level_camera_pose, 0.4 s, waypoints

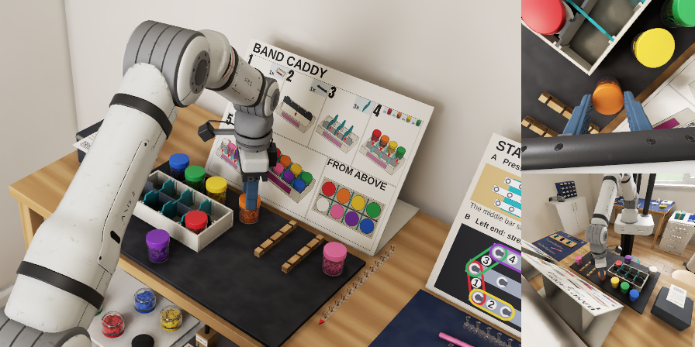R 24 888 1158, -1 100 -1, -12 1 99, 40. Camera 954, 3 58 81, 100 -5 0
R506722540499600499488501599040

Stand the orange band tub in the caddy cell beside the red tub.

R505707539500600500488500599031
